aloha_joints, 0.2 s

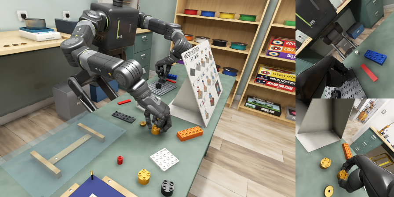R joints 73 54 -56 54 88 -58 -30, 641 -471 783, 1 0 -100, 94 35 0, 24, tips 15 25 124, 24 64 125, 6 65 125, -10 43 56, -22 42 51. L joints 93 -10 -92 47 115 -109 -128, 451 -69 802, 1 0 -100, 99 -16 1, 0, tips 15 -46 122, 24 -50 125, 4 -47 124, -10 -40 61, -21 -40 55. Torso joints 188. Base. Camera 855 -919 1173, -44 76 -49, 84 54 8
[1.622, -0.175, -1.610, 0.829, 2.001, -1.897, -2.231, 0.00, 0.015, -0.046, 0.122, 0.024, -0.050, 0.125, 0.004, -0.047, 0.124, -0.010, -0.040, 0.061, -0.021, -0.040, 0.055, 1.276, 0.936, -0.977, 0.942, 1.529, -1.006, -0.515, 0.25, 0.015, 0.025, 0.124, 0.024, 0.064, 0.125, 0.006, 0.065, 0.125, -0.010, 0.043, 0.056, -0.022, 0.042, 0.051, 0.188, 0.000, 0.000, 0.000]

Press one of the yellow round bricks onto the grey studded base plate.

[1.600, -0.181, -1.622, 0.817, 1.994, -1.889, -2.243, 0.00, 0.018, -0.065, 0.113, 0.021, -0.040, 0.121, 0.005, -0.040, 0.120, -0.010, -0.040, 0.058, -0.021, -0.040, 0.053, 1.280, 0.937, -0.977, 0.944, 1.528, -1.009, -0.513, 0.10, 0.017, 0.042, 0.120, 0.022, 0.055, 0.123, 0.006, 0.056, 0.122, -0.010, 0.043, 0.056, -0.022, 0.042, 0.050, 0.187, 0.000, 0.000, 0.000]
